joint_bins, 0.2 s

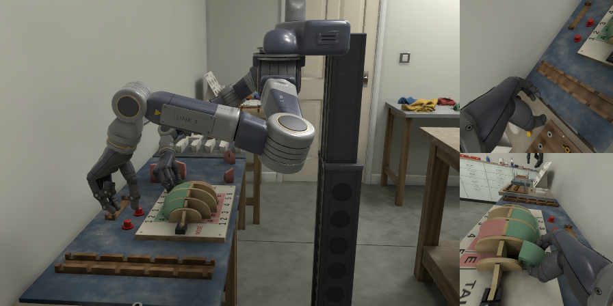R joints 47 62 -106 65 127 -62 -63, 427 -115 26, -42 26 -87, 34 93 11, 28, tips 16 25 124, 24 67 125, 6 67 125, -10 43 56, -22 42 50. L joints 88 74 -75 89 82 -83 -22, 413 460 202, -24 8 -97, -91 33 26, 40, tips 15 -19 125, 24 -74 126, 6 -74 126, -10 -40 66, -21 -39 60. Torso joints 681. Base. Camera 114 1268 553, 8 -96 -27, -100 -8 -1

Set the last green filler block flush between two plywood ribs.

128 128 128 128 128 128 128 35 127 124 129 128 129 128 128 130 128 128 128 128 128 128 128 128 128 128 128 128 128 128 104 128 128 128 128 128 128 128 128 128 128 128 128 128 128 128 128 128 128 128
